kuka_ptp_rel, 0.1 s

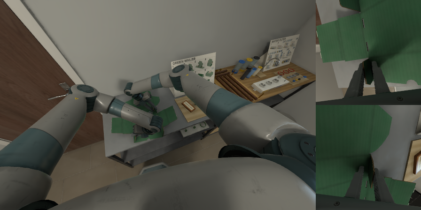R joints 74 2 -112 65 82 -96 75, 583 -103 28, -18 -53 -83, -7 -83 55, 24. L joints 72 1 -122 108 65 -102 112, 409 72 29, 21 53 -82, -6 -83 -55, 20. Torso joints 860. Base. Head -14 54. Camera 128 -18 735, 56 -14 -82, -25 -97 0

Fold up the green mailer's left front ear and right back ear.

R: PTP_REL {A1 -0.22, A2 2.25, A3 2.11, A4 0.08, A5 1.88, A6 1.58, A7 -3.05}
R: GRIP(16.2)
L: PTP_REL {A1 0.14, A2 1.80, A3 -1.84, A4 4.05, A5 -6.62, A6 1.07, A7 3.23}
L: GRIP(16.4)
